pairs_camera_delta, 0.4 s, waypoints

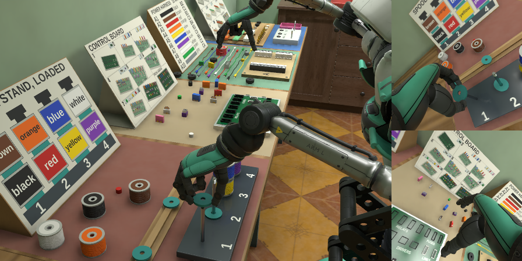R 137 -282 1402, 0 88 47, -95 -14 27, 96, tips 15 -12 123, 23 106 124, 6 106 125, -10 40 67, -21 39 60. L 12 132 827, 0 89 46, 96 14 -26, 32, tips 15 -20 124, 23 -68 125, 6 -67 125, -10 -43 56, -22 -42 50. Base. Camera 1436, 0 -88 -47

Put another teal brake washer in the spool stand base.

R: position x=+0 y=+0 z=+0 thumb thumb_x=+0 thumb_y=+0 thumb_z=+0 index index_x=+0 index_y=+0 index_z=+0 middle middle_x=+0 middle_y=+0 middle_z=+0 ring ring_x=+0 ring_y=+0 ring_z=+0 little little_x=+0 little_y=+0 little_z=+0 | L: position x=+0 y=+31 z=+16 rotation rx=+0.0 ry=-0.1 rz=+0.0 grip=-15 thumb thumb_x=+0 thumb_y=-14 thumb_z=-3 index index_x=-1 index_y=+6 index_z=-1 middle middle_x=+0 middle_y=+6 middle_z=-2 ring ring_x=+0 ring_y=+0 ring_z=+0 little little_x=+0 little_y=+0 little_z=+0 | base forward=+0 left=+0 turn_left=+0.0
